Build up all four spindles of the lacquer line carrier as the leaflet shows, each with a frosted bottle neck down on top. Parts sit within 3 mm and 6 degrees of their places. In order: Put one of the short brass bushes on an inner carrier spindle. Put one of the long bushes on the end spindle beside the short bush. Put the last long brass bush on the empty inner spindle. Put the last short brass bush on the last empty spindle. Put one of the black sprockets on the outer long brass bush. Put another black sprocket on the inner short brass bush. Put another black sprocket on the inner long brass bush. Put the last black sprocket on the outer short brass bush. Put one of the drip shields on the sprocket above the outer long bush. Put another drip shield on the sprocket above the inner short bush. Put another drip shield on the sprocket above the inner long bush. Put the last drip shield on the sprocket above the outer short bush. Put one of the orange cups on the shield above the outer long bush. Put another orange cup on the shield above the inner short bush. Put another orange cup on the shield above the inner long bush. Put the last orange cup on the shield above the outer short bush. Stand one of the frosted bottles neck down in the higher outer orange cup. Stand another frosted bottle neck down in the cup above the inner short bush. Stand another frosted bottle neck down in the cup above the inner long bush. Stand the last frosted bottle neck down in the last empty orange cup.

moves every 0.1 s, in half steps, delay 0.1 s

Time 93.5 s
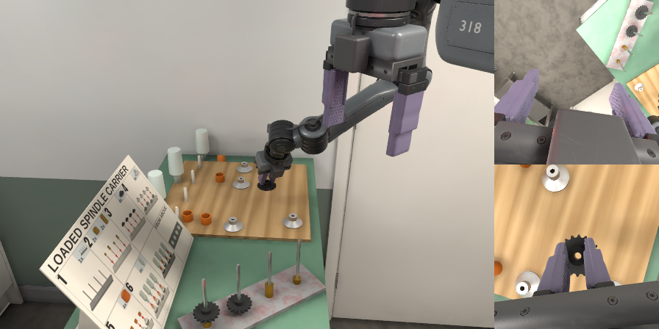C528 R510655507482586547593500536022e597575510 L534553363500600500446500584093e595440338

R494476395498482499500
R495476393500480500500
R493478396500480500500
R492478396499480497500
R494476395499480497500
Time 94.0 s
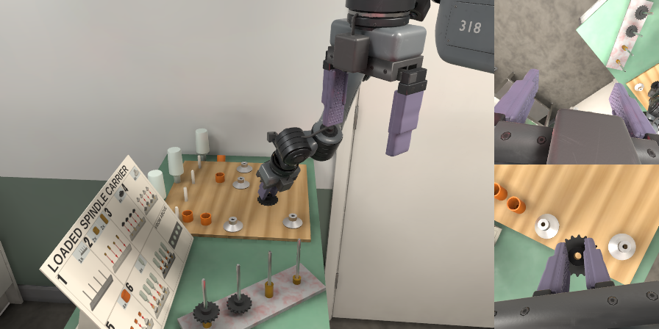C528 R510649479474587543585500552022e566568522 L534553363500600500446500584093e595440338

R494474395500480500500e386494476
R493476396500482500500e403502462
R492476394498482499500e425512452
R492476394498480499500e441518445
R492476394500480500500e453520442
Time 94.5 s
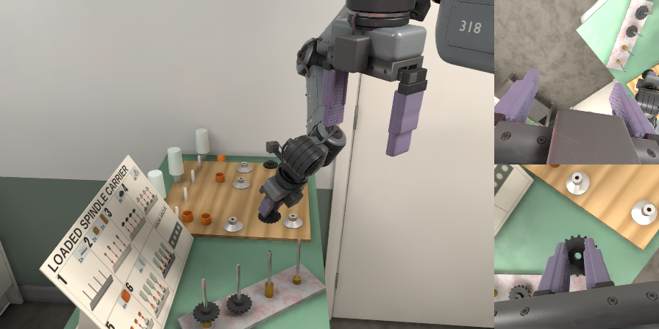C528 R509642450467587537574500567022e541569512 L534553363500600500446500584093e595440338

R493478403500482500500e464522443
R495482412500484500500
R496488426500486500500
R497496437498488499500
R498512455498492499500
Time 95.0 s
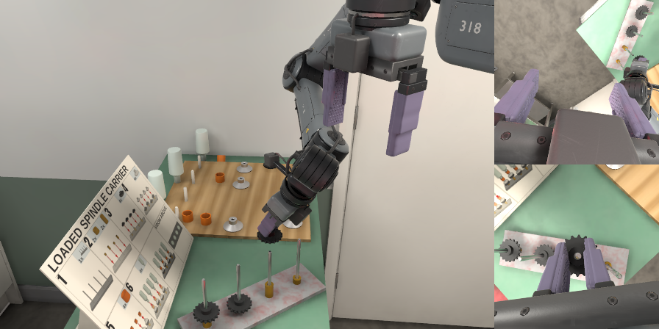C528 R508638428462587532563500577022e534574497 L533553363500600500446500584093e595440338

R500524471500496500500
R498518484
hold
hold
hold
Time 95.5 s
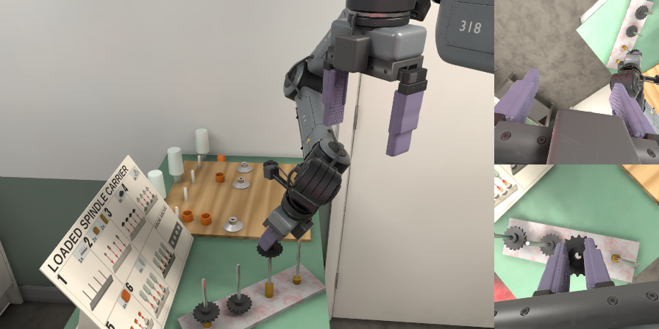C528 R507642424461587531562500578022e534576493 L534553363500600500446500584093e595440338

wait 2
R501504503
R501508503
R501512503
R499512502
R499510502
